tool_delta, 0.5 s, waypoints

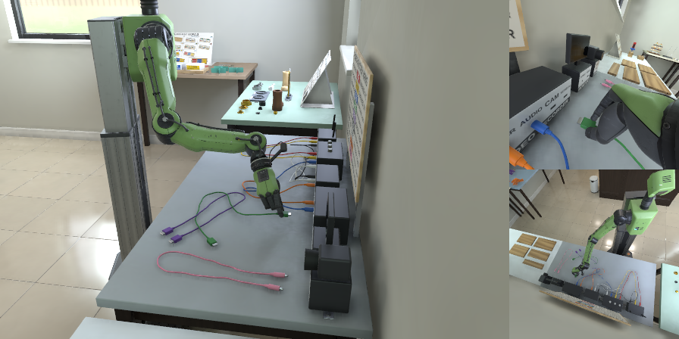R 77 609 1056, 35 93 -10, -7 -8 -99, 6, tips 16 32 124, 15 61 125, 7 45 62, -10 43 55. Base. Camera 663, 0 41 91, 100 0 0

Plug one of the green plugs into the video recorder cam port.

R522504497501500501494t501517495i502484495m500500500r500500500 B500500501
